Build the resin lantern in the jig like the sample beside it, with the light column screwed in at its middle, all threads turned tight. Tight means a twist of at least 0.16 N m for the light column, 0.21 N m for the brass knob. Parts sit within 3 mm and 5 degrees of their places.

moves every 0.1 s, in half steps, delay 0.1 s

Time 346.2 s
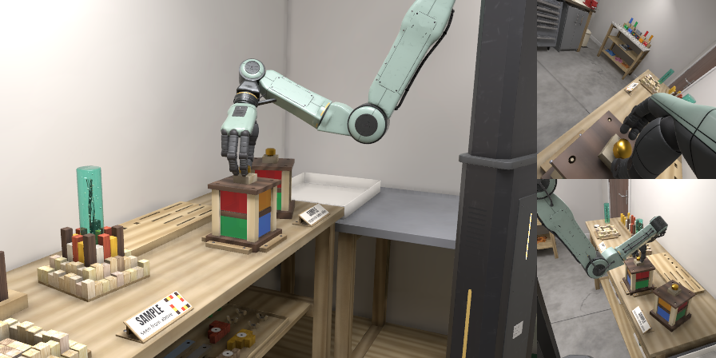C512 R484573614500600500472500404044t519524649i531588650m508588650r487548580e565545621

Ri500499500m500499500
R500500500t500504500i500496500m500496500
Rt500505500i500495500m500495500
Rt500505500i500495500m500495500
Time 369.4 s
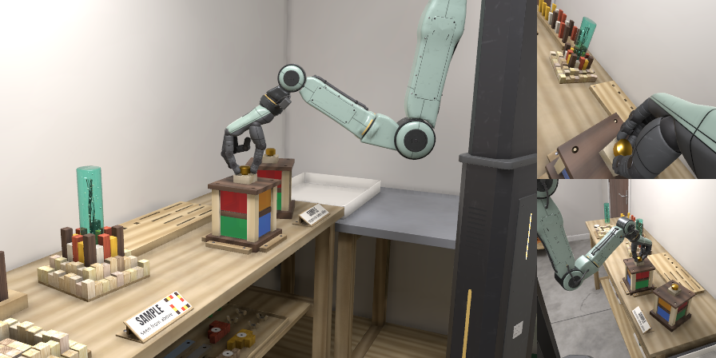C512 R483574615500600499400500509022t519529649i531570651m507570649r487549575e592553610

R500500502502520500500r500501497
R500500502502526500500r500501497
R501500504500530500500
R501500504500532500500r500501497
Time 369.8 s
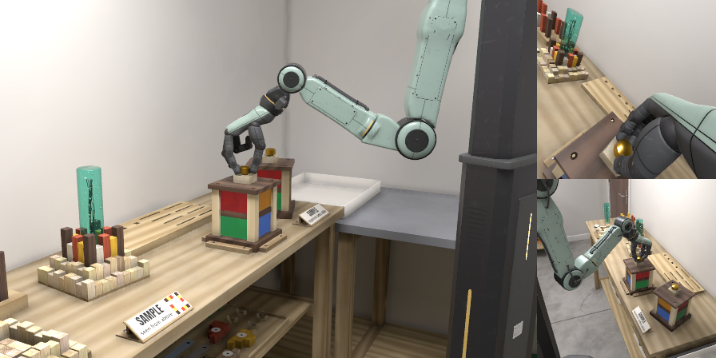C512 R483574615500600500403500525021t516529648i531569650m507571650r487550571e592553609

R501500504500532500500
R501500504500532500500t508530492m500485494r500501498
R501500504502534500500
R501500504502534500500
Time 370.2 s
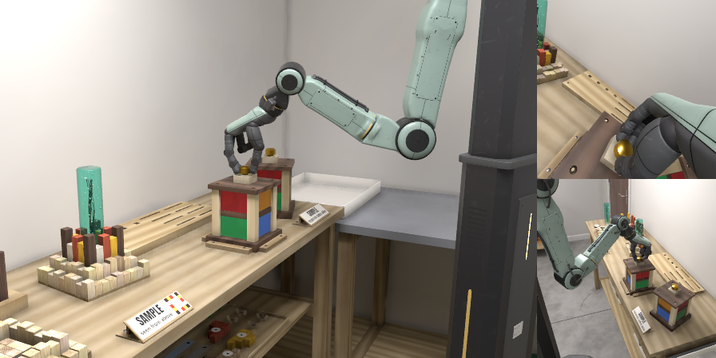C512 R483574615500600499412500548021t515529648i532568650m508571650r487551568e590552608

R503500503500532500500t510530491r500501499
R503500503500532500500
R503500503500532500500
R503500503500532500500
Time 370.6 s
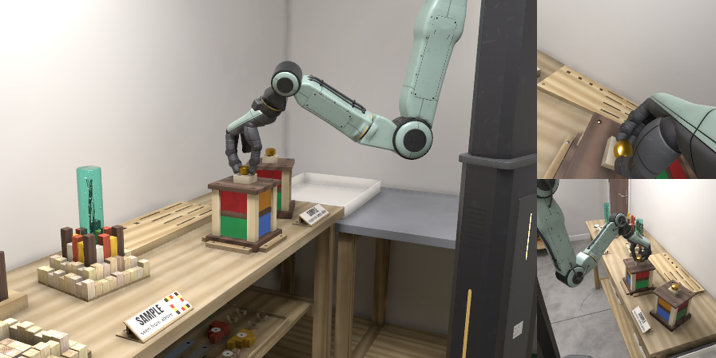C512 R484574616500600500427500568021t516529648i532568650m509571650r487552567e587552606

R501500504502534498500
R501500504502532498500
R503500503500530500500t511530491m498485492
R503500503500526500500
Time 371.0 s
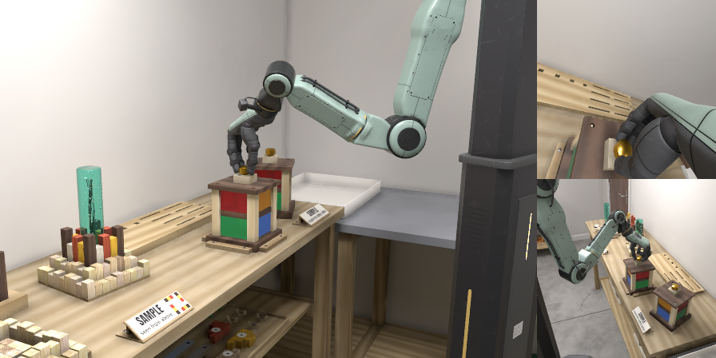C512 R484574616500600500445500584021t516529648i532568650m509571650r487552567e582551605

R502500502500520498500
R502500502500512498500
R500500502500506500500
hold
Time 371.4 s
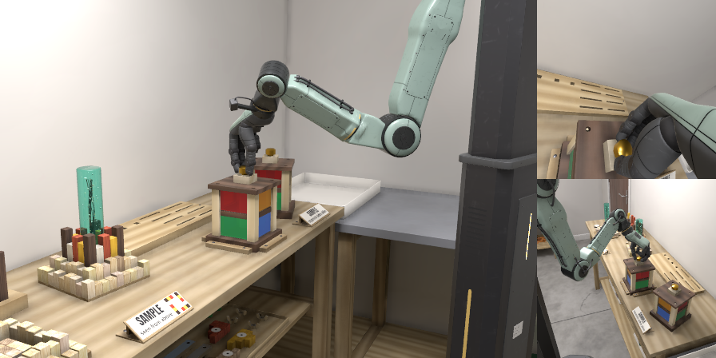C512 R484574616500600500456500590021t516529648i532568650m508570650r487552567e579550604

Rt512531491i496484493m499485493
hold
Rt508519496i497490496m500491496
R500500502500500500500t501503500i499498500m501499500
Rt500499500i500501500m501501500
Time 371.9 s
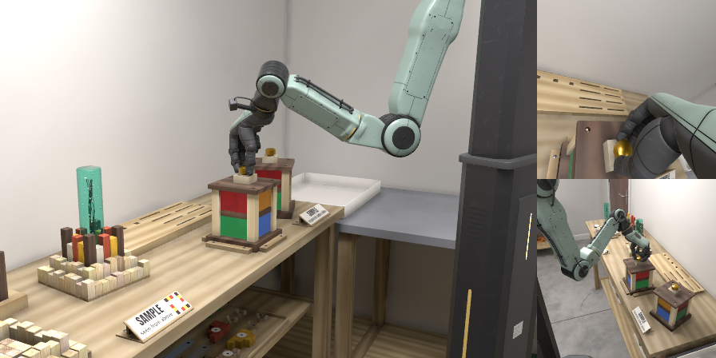C512 R484574616500600500456500590023t516528649i532569650m508571650r487552567e579550604

R502500502500498500500m500501500
R500502500500492500500t500500499i500501500
R500500500500482500500m500501500
R500500500500466500500t500497500i500504500m500505500
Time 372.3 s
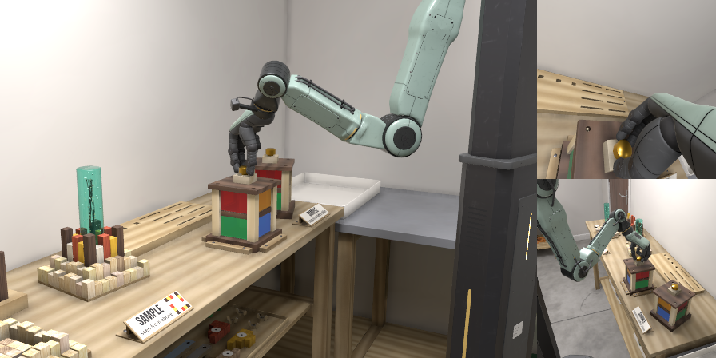C512 R484574616500600500449500586027t516526648i532571651m508572650r487552567e581551605

R500498498500450500500t502496500i500510499m500511500r500498505
R500498498500444500500t503494500i499516499m500513500r500497508
R500498498500454500500i499514499m500511499r500497508
R500500498500470500500t501499500i499508500m500506500r500499506
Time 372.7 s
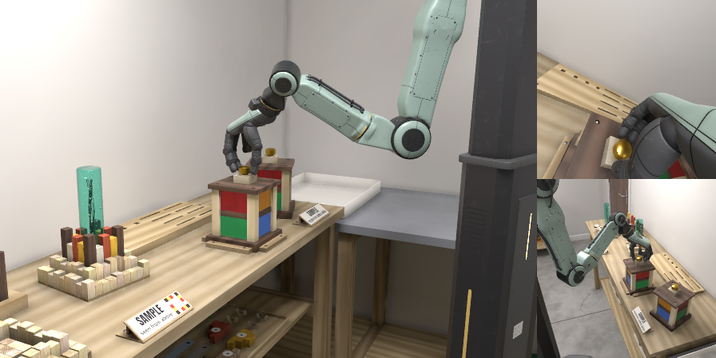C512 R484574616501600500421501561046t519520648i531585650m508585650r487549575e588552607

R498500498500486502500t501501500r500500505
Rt501503500
R502500502t500503500r500500502
Rt500503501
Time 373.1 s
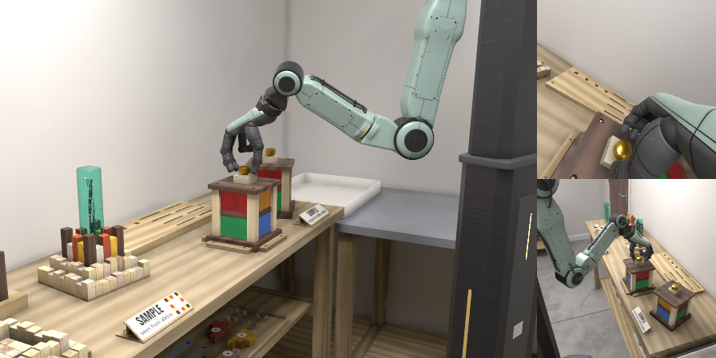C512 R484573616500600500417500556046t519522648i531588650m508588650r487549579e589552607

Ri500497500m500497500
Rt500505500i500495500m500494500
Rt500506500i500495500
Rt500506500i500495500m500494500
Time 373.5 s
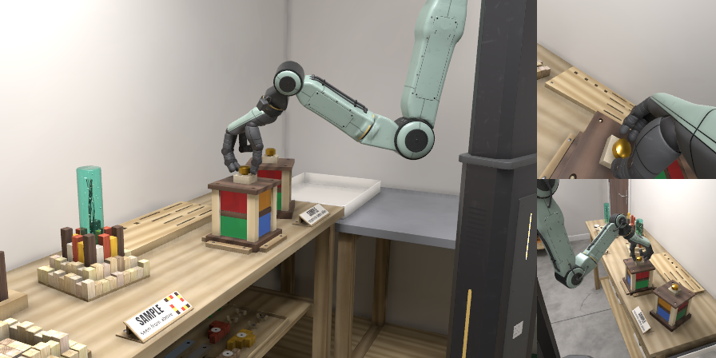C512 R484573616500600500417500556038t519526649i531584650m508583650r487549580e589552607

Rt500500499i500495500m500494500
Rt500499500i500495500m500494500
Ri500494500m500494500
Ri500494500m500494500
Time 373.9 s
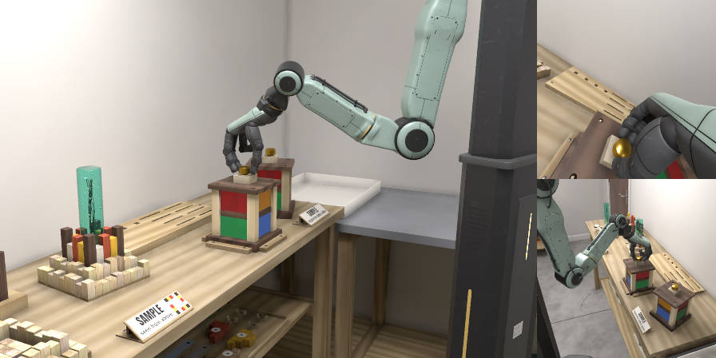C512 R484573616500600500417500556031t519526649i531578650m508576650r487549580e589552607

Ri500494500m500494500
Ri500494500m500494500
R500500500i500494500m500499500
Rt501507499i499498499m500497498
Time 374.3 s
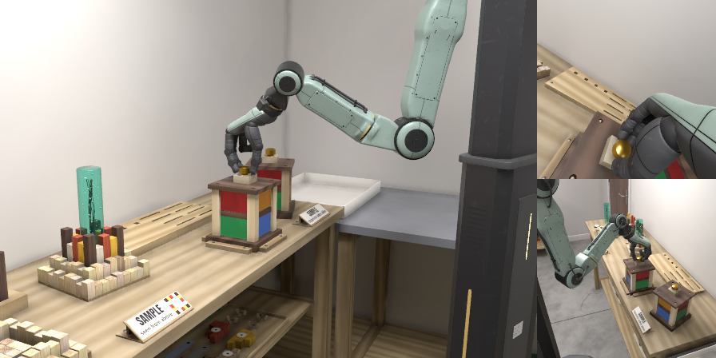C512 R484573616500600500417500556026t519525649i531571651m508571651r487549580e589552607

Rt502518496i498494497m500493496r500500498
Rt502525494i498491496m500490495r500500496
R500500500500502500500t502523495
R500500500500506500500t502522495i498490497m499489496r500500496
R500500500500512500500i498489497r500500497
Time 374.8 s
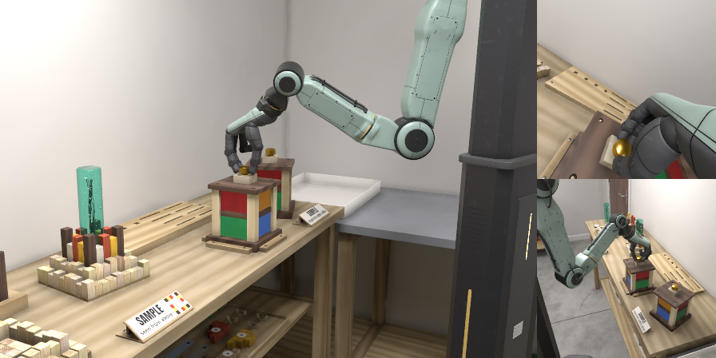C512 R484574616500600500418500557023t519529649i531571650m509570650r487549576e589552607

R500500500500520500500t503523494i498489496m499489495r500500497
R500502502500524500500t504526493i498488495m499488494r500501497
R500502502500528500500t505528492i497487495m499486493r500501497
R500500502500530498500t507530491m499485493r500501497
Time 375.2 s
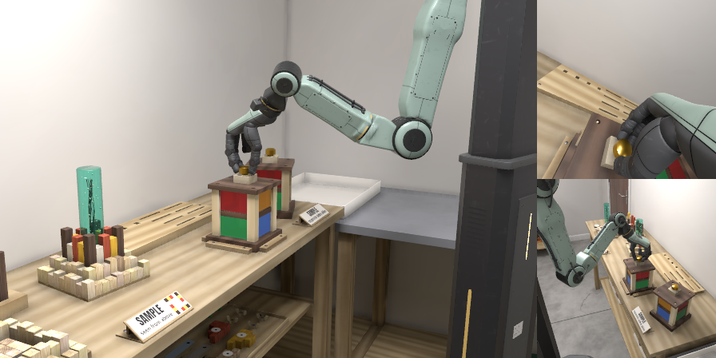C512 R484574616500600500428500569022t516529649i531570649m508570650r487549572e586552606

R503500503500532498500r500501497
R503500503500530500500
R500500502500528500500t510529492i498486495r500501498
R500500502500524500500
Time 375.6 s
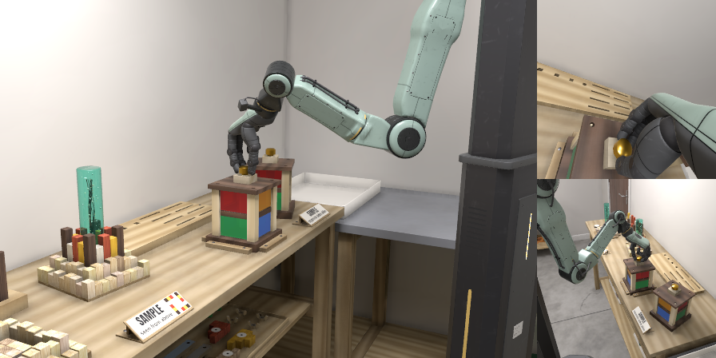C512 R484574616500600500445501584021t513530648i531570650m508570650r487550568e582551605

R500500502502518500500
R500498502502514500500t514528492i496487495r500501500
hold
hold
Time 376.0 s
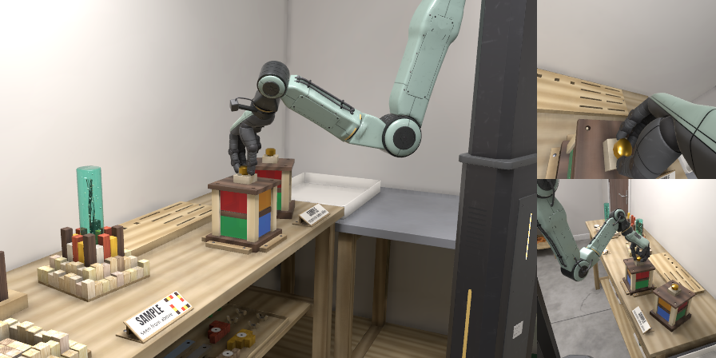C512 R484574616500600500456500590020t513530648i532570650m508570650r487551568e579550604

R500500502500500500500t513524494i497489496m499488494
Rt505510499i499495499m500495498
R500500502500500500500t499500500i501500500m501500500
R498500502500496500500t500499500i500501500m500501500
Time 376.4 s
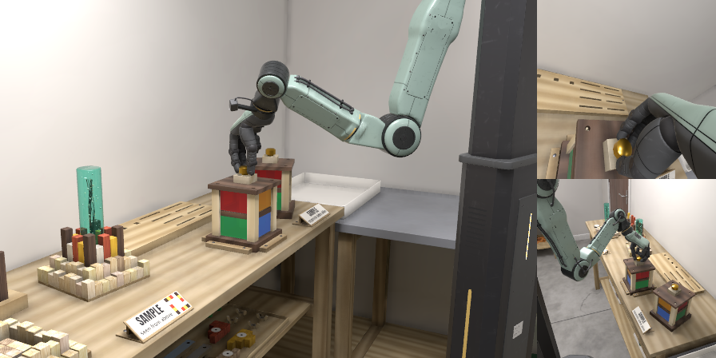C512 R484574616500600500455500589022t513529648i532570650m508570650r487552568e580550604

R500500500500484500500
R500498500500472500500t501500500i499501500m500501500
R500498500500456500500t500499500i500502500m500503500
R500500498500444500500t501496499i500508499m500508499r500499502
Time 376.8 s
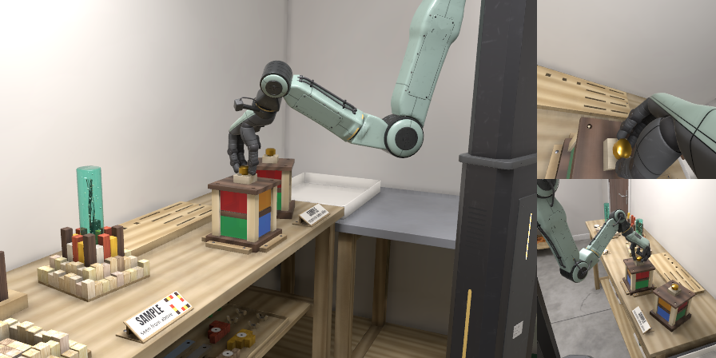C512 R484574616501600500441501581026t513527648i532572650m508572650r487552568e584551606

R500500498498450502500t504494499i500514499m500514499r500498506
R500498498498464502500t505493500i499515500m500514500r500499506
R500498498500480502500t504497501i499509501r500499507
R500500500500494500500t503501501i499503501r500499506
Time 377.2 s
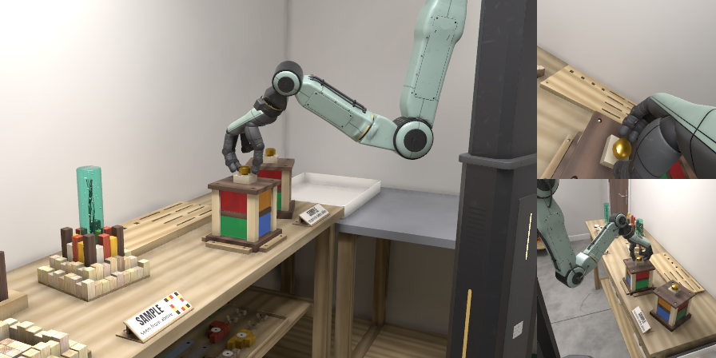C512 R484573616500600500418500557047t517521648i531587650m508586650r487550573e589552607

R500502500t502503500r500498505
Rt501504500i500499500r500499503
hold
hold
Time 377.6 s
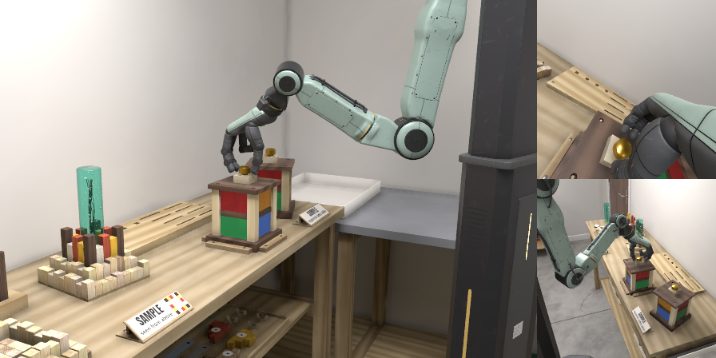C512 R484574616500600500417500556044t519524648i531588650m508588650r487548579e589552608

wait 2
R502500502
hold
R500500500
hold
Rt500503500i500496500m501496500
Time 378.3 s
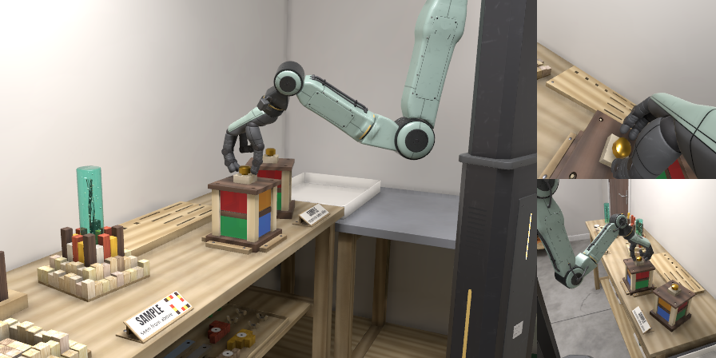C512 R484574616500600500417500556044t519525648i531588650m508588650r487548580e589552608

Rt500504500i500494500m501495500
Rt500504500i500494500m500495500
Rt500504500i500494500m500495500
Rt500499500i500494500m500495500
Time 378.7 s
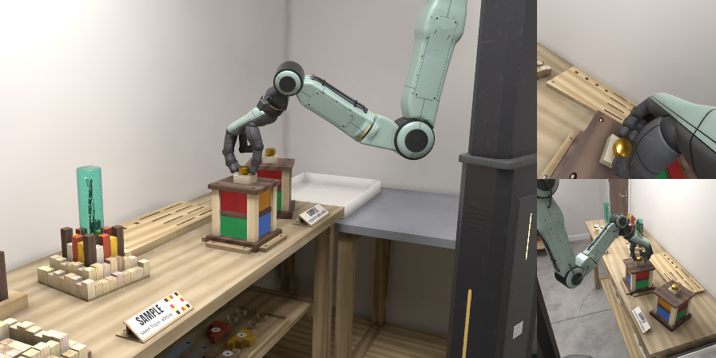C512 R484574616500600500417500556034t519528649i531581650m508582650r487548580e589552608

Ri500494500m500495500
Ri500494500m500495500
Ri500494500m500495500
Ri500494500m500495500
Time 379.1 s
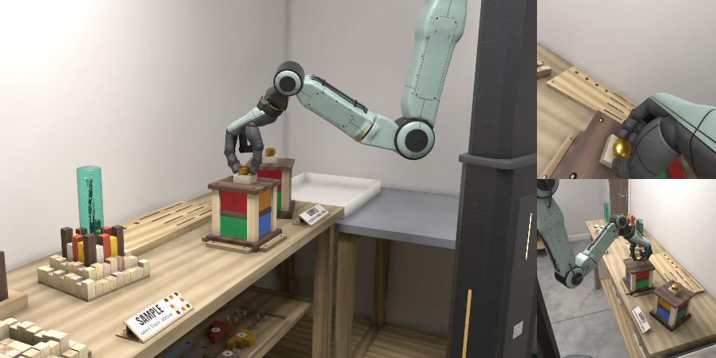C512 R484574616500600500417500556029t519527649i531574650m508576650r487548580e589552608

Ri500499500m500494500
Rm500494500
Rm500494500
Rt501507499i499494498m500497498
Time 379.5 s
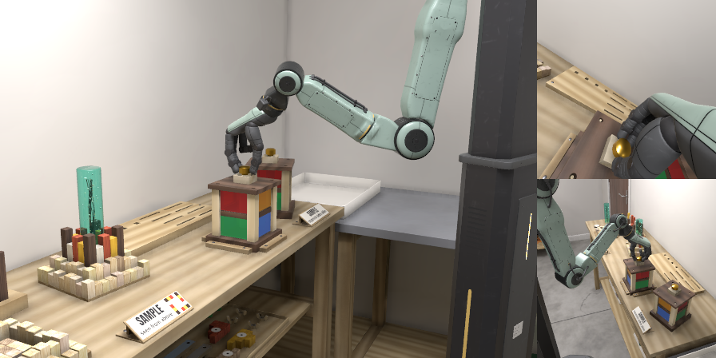C512 R484574616500600500417500556026t519526649i531573651m508570651r487548580e589552608

Rt501518497i498489497m499493496r500500497
Rt502527493i498485495m499489493r500500496
hold
R500500500500504500500t502519495i498488496m499491496r500500497
R500500500500508500500t502520495r500500497
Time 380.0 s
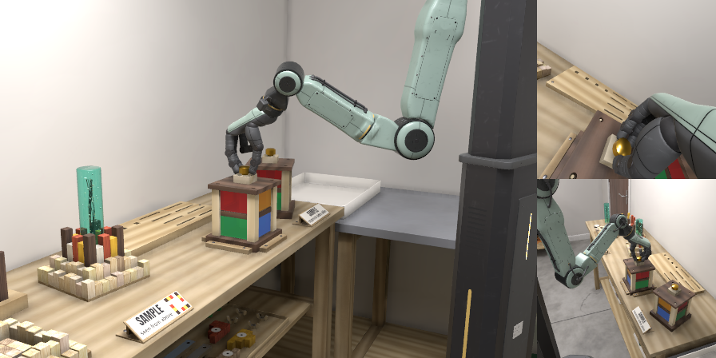C512 R484574616500600500417501556022t519530648i532571650m508570649r487548576e589552607

R500500500500514500500t502519495r500500497
R500500500500520500500m500492496r500501497
R502500502500524500500r500501497
R502500502500528500500t505522495i497488496m500490496r500501497
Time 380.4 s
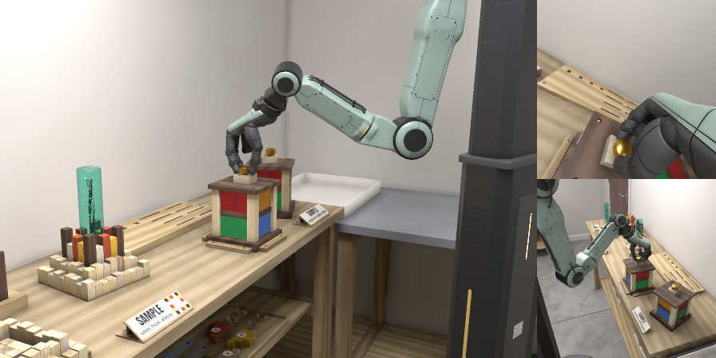C512 R484574616500600499425501566022t517530648i532571650m508570650r487549572e587552607

R502500502502530500500t506524494i497486495m500488495r500501497
R502500502502532500500t508527492i496485494m499487494
R502500502500530500500t510527493r500501498
R502500502500528500500r500502499
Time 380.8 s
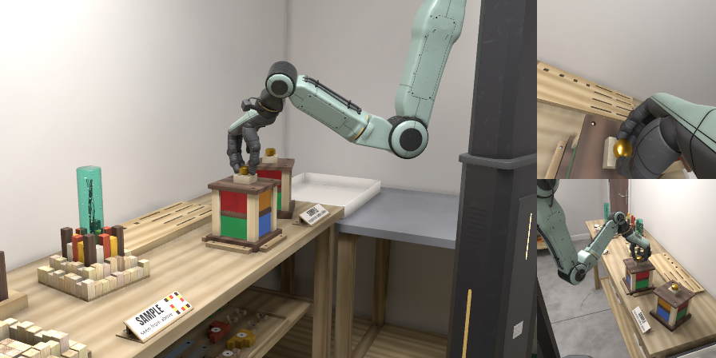C512 R484574616500600500442500581021t513530648i532570650m508570650r487550569e583551605

R502500502500522498500t513527492
R502500502500512498500
R502500502500508500500
R502500502500506500500t515527492
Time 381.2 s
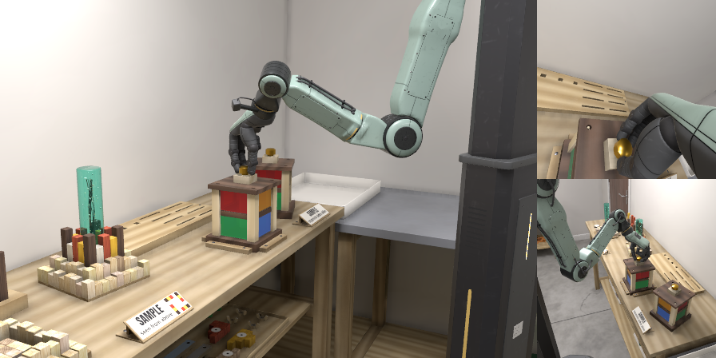C512 R484574616500600499453500588020t512531648i531570650m507570650r487552568e581551604

R503500503500506500500
Rt516527492i497485494
R500500502500504498500
hold
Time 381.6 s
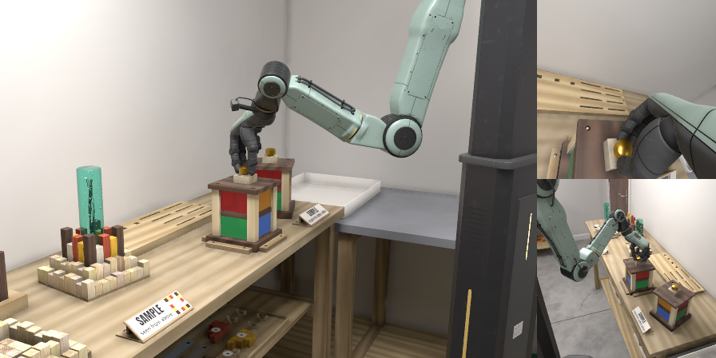C512 R484574616500600499455500589020t513531648i532570650m507570650r487552568e580550604

R500500502t517527492i496484494
hold
hold
Rt508514497i497492497m500494497
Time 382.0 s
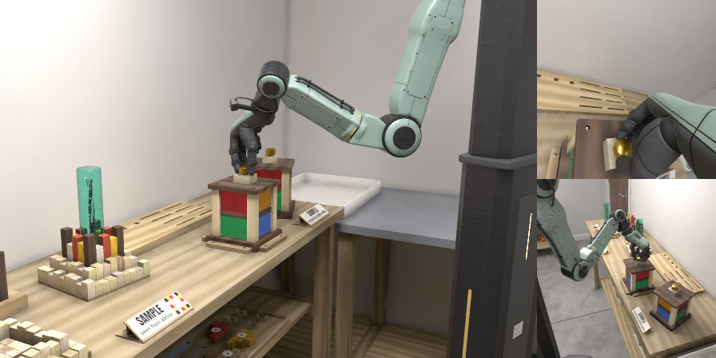C512 R484574616500600499455501589020t515530648i532570650m507570650r487552568e580550604

Rt499500500i500499500m500499500
Rt499500500i500501500m500501500
Rt499500500
Ri500501500m500501500
Rt500500499i500502500m500501500
Rt501496500i500506500m500506500r500500501
Rt504494500i499514499m500514499r500498505
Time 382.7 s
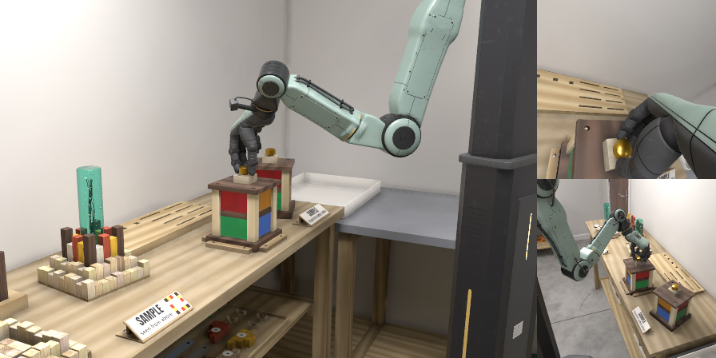C512 R484574616500600499456501590025t513528648i532572650m507572650r487552568e580550604

Rt505492501i498517500m500515500r500499506
Rt504496500i499511500m501510500r500499506
Rt502500500i499504500r500499506
Rt501502500r500498505
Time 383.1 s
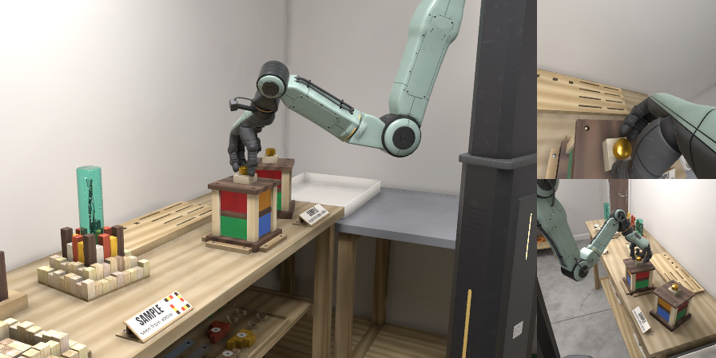C512 R484574616500600499456501590048t518521648i531588650m508587650r487551574e580550604

Rt501503500r500498504
hold
hold
R500480500
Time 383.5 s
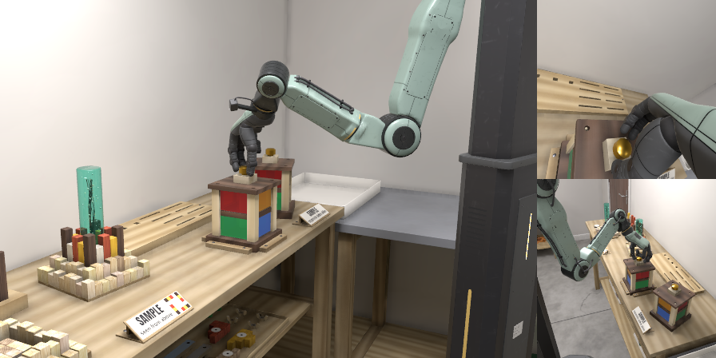C512 R484574616500600499456501590045t519524648i531588650m508587650r487548579e580550604

R502460500
R508444498500492500500
R516434496500482500500
R536432494500474500500
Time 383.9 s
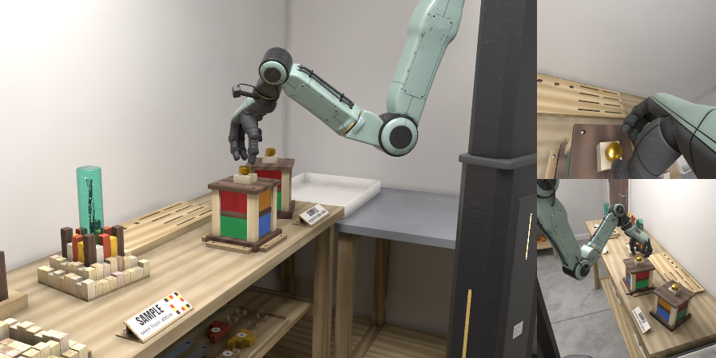C512 R486562616500600499450501587045t519524648i531588650m508587650r487548579e578550604

R557440489500470500500
R571454486500468500500
R578468484500466500500
R578486484500470498500
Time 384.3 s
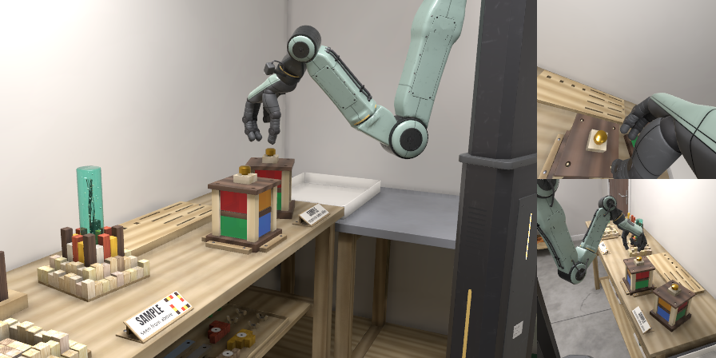C512 R501551613499600500430500572045t519524648i531588650m508587650r487548579e588552605

R569502486500476498500
R547518491500482498500
R525528494500486498500
R510522498
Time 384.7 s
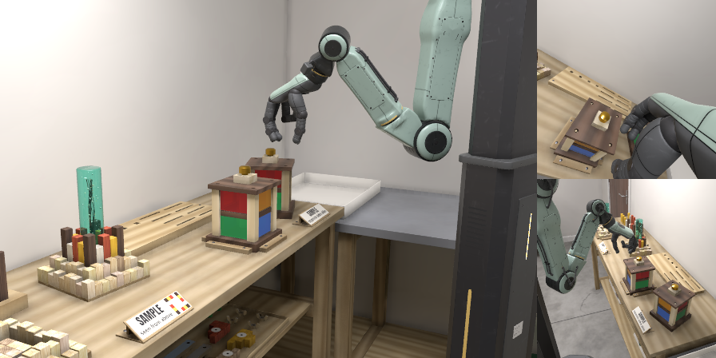C512 R512554611500600500420500560045t519524648i531588650m508587650r487548579e602553608

hold
hold
hold
hold
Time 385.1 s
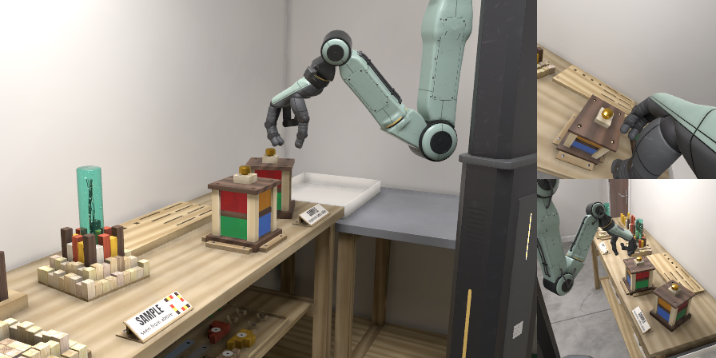C512 R512555611500600500420501560045t519524648i531588650m508587650r487548579e603554608

hold
hold
hold
hold
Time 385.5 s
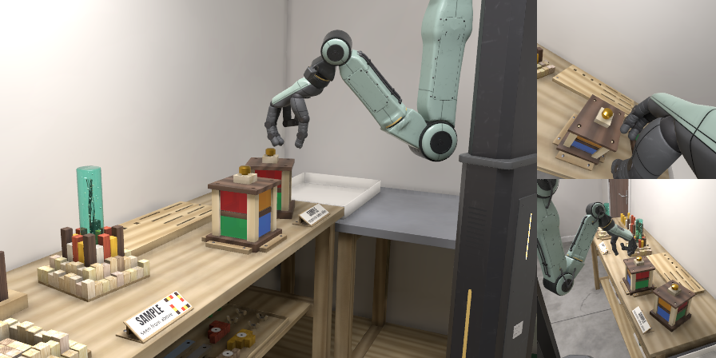C512 R512555611500600500420501560045t519524648i531588650m508587650r487548579e603554608

hold
hold
hold
hold
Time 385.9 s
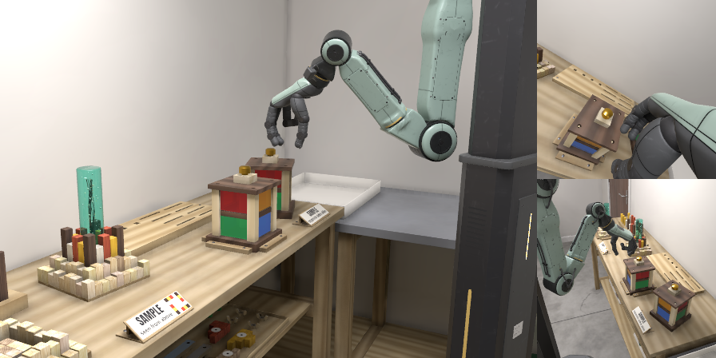C512 R512555611500600500420501560045t519524648i531588650m508587650r487548579e603554608

done
